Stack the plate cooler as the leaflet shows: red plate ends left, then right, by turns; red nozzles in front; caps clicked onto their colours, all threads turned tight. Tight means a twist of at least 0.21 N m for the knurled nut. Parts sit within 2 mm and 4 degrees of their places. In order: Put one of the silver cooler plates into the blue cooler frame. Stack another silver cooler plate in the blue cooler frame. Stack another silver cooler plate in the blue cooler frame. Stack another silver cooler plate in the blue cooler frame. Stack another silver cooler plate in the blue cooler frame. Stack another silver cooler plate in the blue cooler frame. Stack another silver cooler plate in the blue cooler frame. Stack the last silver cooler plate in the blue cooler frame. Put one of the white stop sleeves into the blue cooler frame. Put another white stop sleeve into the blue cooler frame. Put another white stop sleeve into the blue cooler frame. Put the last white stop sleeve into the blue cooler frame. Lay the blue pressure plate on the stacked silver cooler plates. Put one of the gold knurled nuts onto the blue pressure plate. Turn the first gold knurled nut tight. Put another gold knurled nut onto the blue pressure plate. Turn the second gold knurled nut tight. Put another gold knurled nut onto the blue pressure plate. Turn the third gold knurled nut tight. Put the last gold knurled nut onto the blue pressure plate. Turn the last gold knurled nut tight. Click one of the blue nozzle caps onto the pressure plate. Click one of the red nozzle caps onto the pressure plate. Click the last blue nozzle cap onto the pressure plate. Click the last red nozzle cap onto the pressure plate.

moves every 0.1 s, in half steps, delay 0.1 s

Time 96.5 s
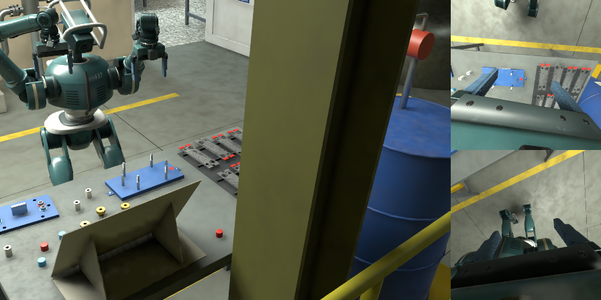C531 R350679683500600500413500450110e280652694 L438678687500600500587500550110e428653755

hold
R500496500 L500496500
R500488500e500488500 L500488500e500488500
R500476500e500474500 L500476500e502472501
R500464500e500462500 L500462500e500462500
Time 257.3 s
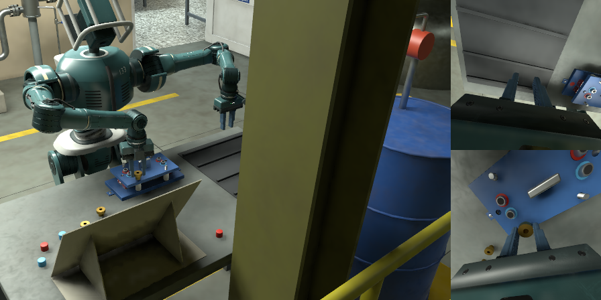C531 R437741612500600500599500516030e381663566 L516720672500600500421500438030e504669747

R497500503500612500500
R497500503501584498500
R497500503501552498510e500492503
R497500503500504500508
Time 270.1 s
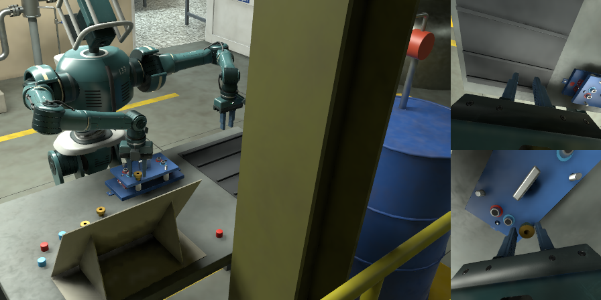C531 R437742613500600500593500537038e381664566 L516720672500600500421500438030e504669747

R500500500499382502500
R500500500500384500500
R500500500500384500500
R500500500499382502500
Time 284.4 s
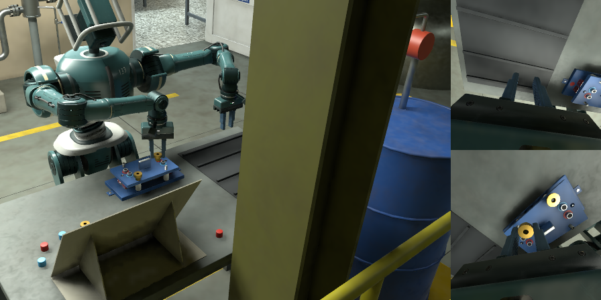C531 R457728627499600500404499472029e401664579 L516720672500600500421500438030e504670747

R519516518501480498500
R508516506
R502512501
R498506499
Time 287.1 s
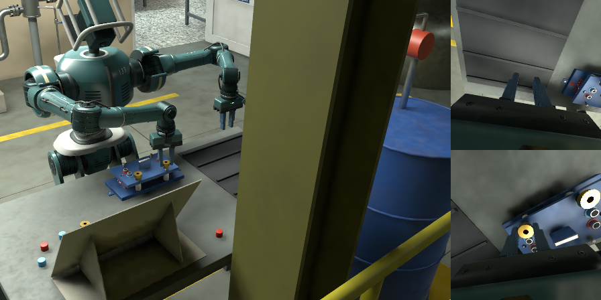C531 R460741632500600500408500460029e404671582 L516720672500600500421500438030e504670747

hold
R500504500500524500506
R500504500500552500500
R500504500500582500500
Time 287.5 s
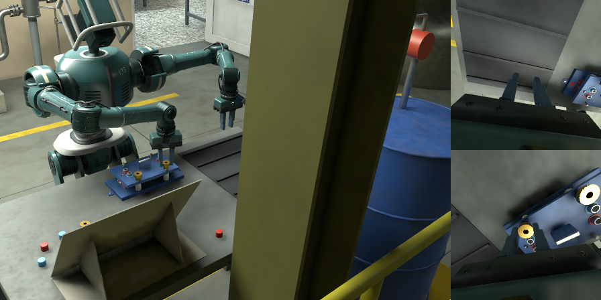C531 R460741632500600500403500477029e404671582 L516720672500600500421500438030e504670747

R500504500500606500500
R500504500500616500500
R499504502498616499500e503488505
R499504502498618499500
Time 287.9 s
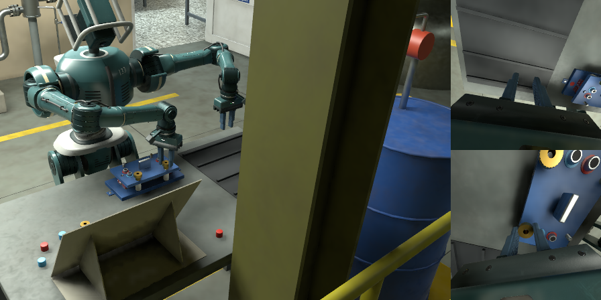C531 R460741632500600499417500556029e405670582 L516720672500600500421500438030e504670747

R499504502501620498500
R499504502501618498500
R499504502500618500500
R499504502500618500500
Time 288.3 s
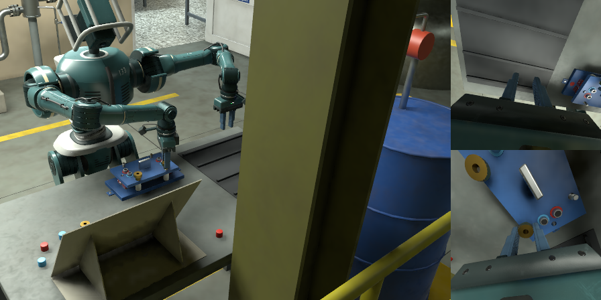C531 R460741631500600500502500600029e405668583 L516720672500600500422500438030e504670747

R499502502498618499500
R499502502498618499500
R499502502500618500500
R497502503501618498500
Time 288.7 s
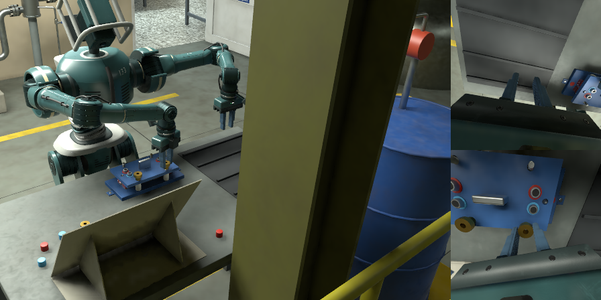C531 R460741631499600500572501569029e405667583 L516720672500600500421500438030e504670747

R497502503500618497500e502486504
R499502504500616500500
R499502504500614500500
R499502504501600498500
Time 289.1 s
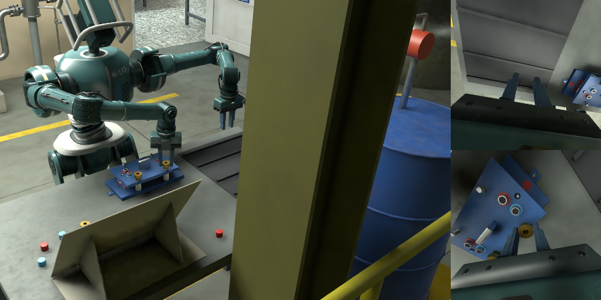C531 R460741631500600499599500488029e405664584 L516720672500600500421500438030e504670747

R499502504501576498510
R499502504501522498509
R500502500500466500500
R501500498502422501500
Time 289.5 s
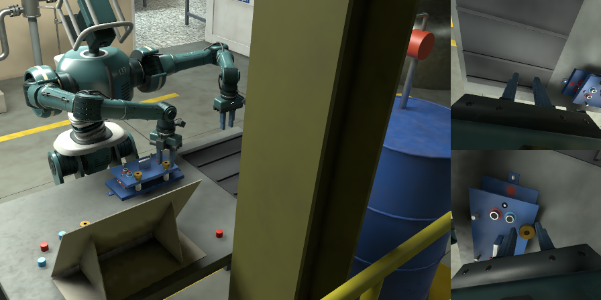C531 R460742632500600500597500477038e406663584 L516720672500600500422500438030e504670747

R500500500502396501500
R500500500499386502500
R500500500499382502500
R500500500500384500500
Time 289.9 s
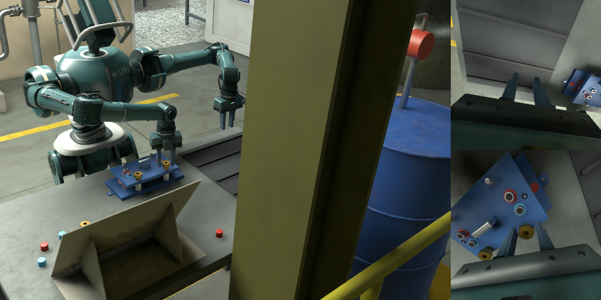C531 R460742632499600500587501550038e405666584 L516720672500600500422500438030e504670747

R500500497502384501500
R498500499500384503500
R500500500500384500500
R502500501500382500500
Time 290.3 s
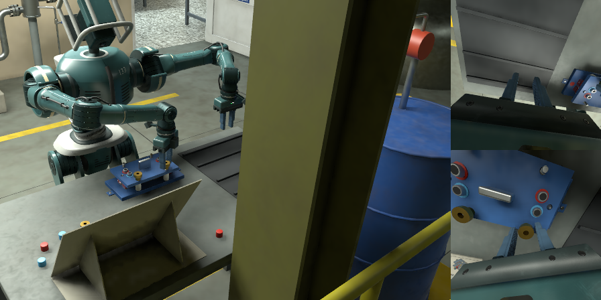C531 R460742632500600500517500599038e405669583 L516720672500600500422500438030e504670747

R500500500499382502500
R500502500499384502500
R500502500502384501500
R500500500502384501500
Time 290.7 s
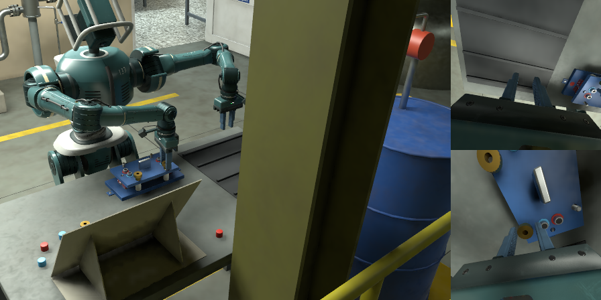C531 R460742632500600500434500575038e405670582 L516720672500600500422500438030e504670747

R500500500502382501500
R500500500499382502500
R500500500499382502500
R500500500500384503500
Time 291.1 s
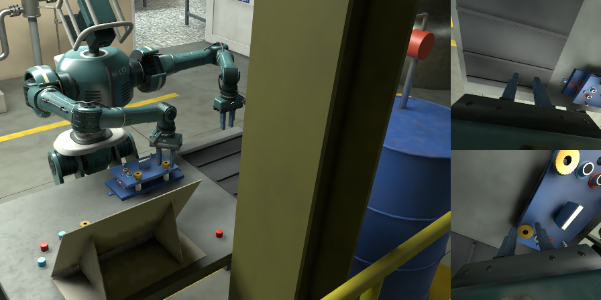C531 R460742632500600499400500496038e405672582 L516720672500600500422500438030e504670747

R500500500502384501500
R500500500502384501500
R500500500500384500500e498498499
R500500500500384500500
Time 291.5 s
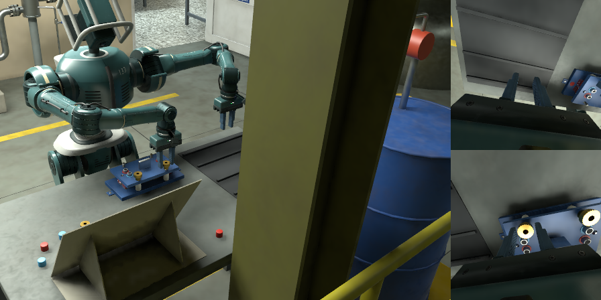C531 R460742632500600500449500414038e404672582 L516720672500600500421500438030e504670747

R500500500499382502500
R500500500499384502500
R500500500500388503500
R500500500500414503500
